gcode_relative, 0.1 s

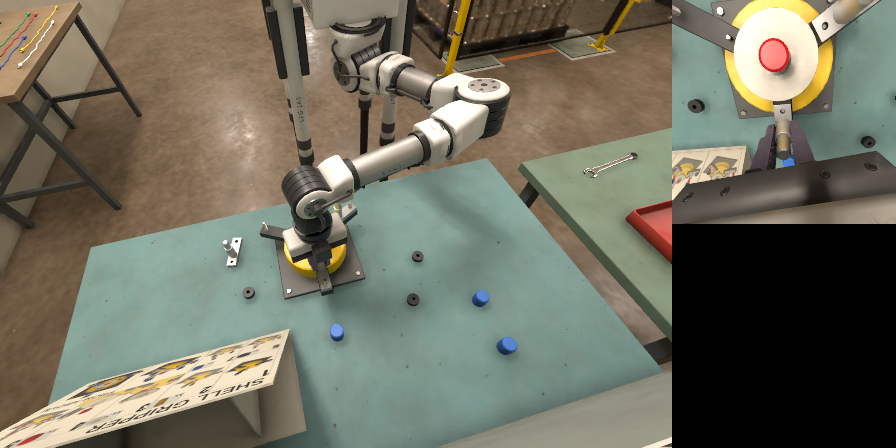R 675 -209 108, -1 0 -100, -15 99 0, 19. Base. Camera 998 -224 679, -58 10 -81, 24 97 -5

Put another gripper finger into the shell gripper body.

G91 G1 X0.0 Y0.0 Z0.0 A0.0 B0.0 C0.0 S34.1
